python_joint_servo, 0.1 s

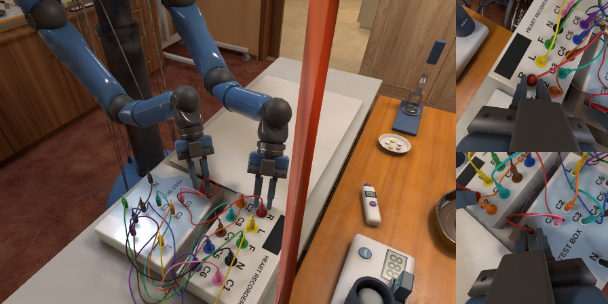R joints -32 40 82 -21 -93 33, 677 57 75, 57 -8 -82, -14 -99 -1, 21. L joints 3 54 55 22 -82 -38, 810 174 80, 45 -35 -82, -60 -80 1, 22. Torso joints 532. Base. Camera 1224 -95 677, -69 29 -66, 40 92 -1
right.servo_j([-0.553, 0.702, 1.423, -0.374, -1.626, 0.582])
right.gripper.move(0.021)
left.servo_j([0.057, 0.951, 0.953, 0.387, -1.428, -0.661])
left.gripper.move(0.022)
torso.move(0.532)
base.move(0.000, 0.000, 0.000)

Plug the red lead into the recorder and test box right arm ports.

right.servo_j([-0.567, 0.711, 1.487, -0.386, -1.695, 0.565])
left.servo_j([0.067, 0.944, 1.042, 0.386, -1.503, -0.640])
